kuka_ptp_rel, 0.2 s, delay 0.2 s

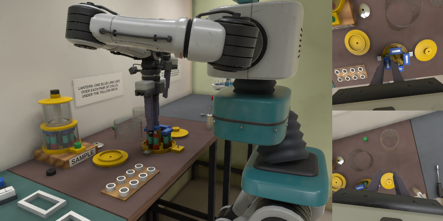R joints 113 37 -108 109 -84 81 -86, 458 -163 166, 15 -6 -99, -41 -91 -1, 41. L joints 99 20 -103 110 -85 78 -92, 373 38 98, 0 0 -100, 0 -100 0, 24. Torso joints 308. Base. Camera -83 740 367, 48 -84 -25, -87 -49 -2

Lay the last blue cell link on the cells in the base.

R: PTP_REL {A1 -0.97, A2 4.21, A3 -0.58, A4 1.34, A5 -2.94, A6 -2.10, A7 -10.24}
L: GRIP(21.0)
